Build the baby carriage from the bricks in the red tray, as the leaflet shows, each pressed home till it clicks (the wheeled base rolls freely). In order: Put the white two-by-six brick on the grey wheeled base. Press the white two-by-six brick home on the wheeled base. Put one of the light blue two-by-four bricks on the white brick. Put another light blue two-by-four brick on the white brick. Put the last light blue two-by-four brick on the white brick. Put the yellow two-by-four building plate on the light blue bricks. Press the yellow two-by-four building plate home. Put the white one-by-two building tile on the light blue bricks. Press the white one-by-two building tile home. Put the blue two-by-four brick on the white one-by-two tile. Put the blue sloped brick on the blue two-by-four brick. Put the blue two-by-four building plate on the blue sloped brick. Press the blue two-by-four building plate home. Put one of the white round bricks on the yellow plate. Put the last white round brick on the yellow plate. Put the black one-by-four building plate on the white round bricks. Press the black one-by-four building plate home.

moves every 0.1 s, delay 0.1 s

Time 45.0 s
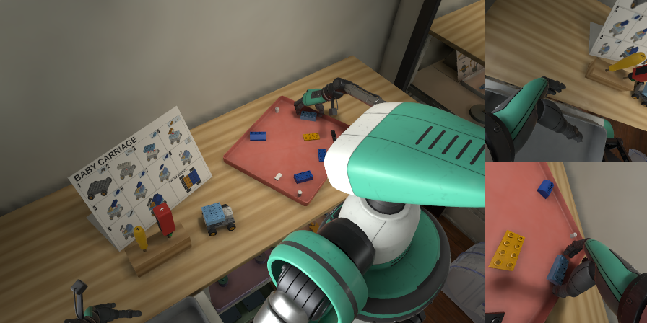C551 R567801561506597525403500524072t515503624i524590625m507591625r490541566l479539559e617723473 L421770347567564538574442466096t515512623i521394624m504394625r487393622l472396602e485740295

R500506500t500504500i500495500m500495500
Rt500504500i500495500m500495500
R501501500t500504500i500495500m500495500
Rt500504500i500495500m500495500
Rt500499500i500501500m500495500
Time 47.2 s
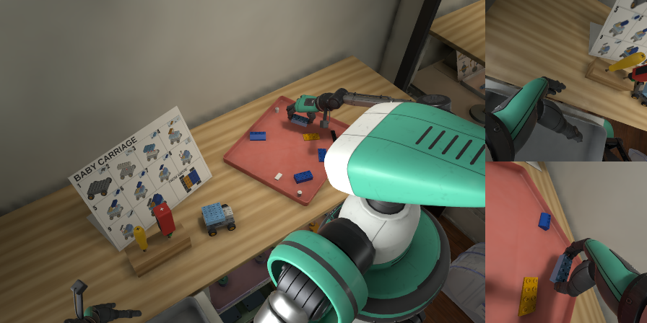C551 R553790540496595530407485534057t515510625i524582625m506582625r490542556l478542551e638713470 L421770347567564538574442466096t515512623i521394624m504394625r487393622l472396602e485740295

R469494451497509511500e509520487
R467494449496510510500
R467494449496511508500
R467495449495512507500
R467496449494512507500
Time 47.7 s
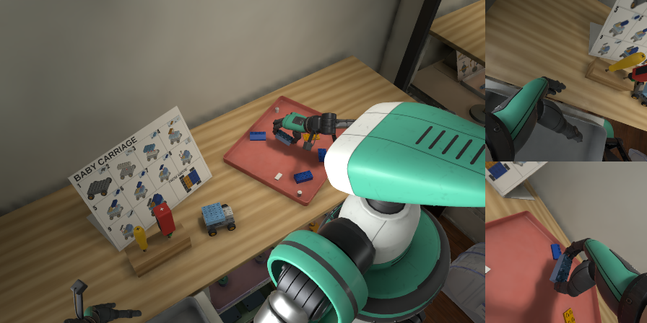C551 R536787513483595527418471549057t515510625i524582625m506582625r490542556l478542551e642723464 L421770347567564538574442466096t515512623i521394624m504394625r487393622l472396602e485740295

R466497449494512506500
R466498449494511505500
R466499448494511505500e468538479
R466499447493512503500e462535477
R466499448493513500500e453534473
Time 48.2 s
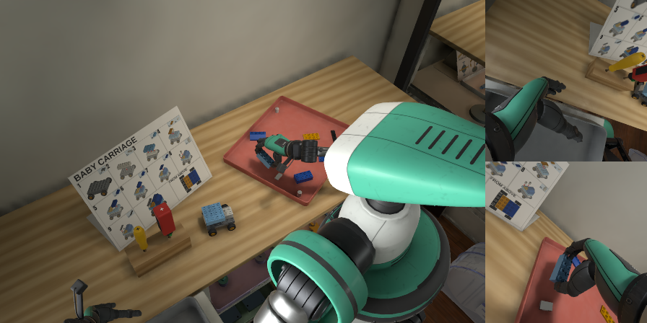C551 R517786485478595521434470569057t515510625i524582625m506582625r490542556l478542551e630744453 L421770347567564538574442466096t515512623i521394624m504394625r487393622l472396602e485740295

R465499448493514496500e443529471
R464501449494515491500e433522470
R464501450494515486500e425512469
R466501453495514483500e424502469
R470501458497513481500e429493470
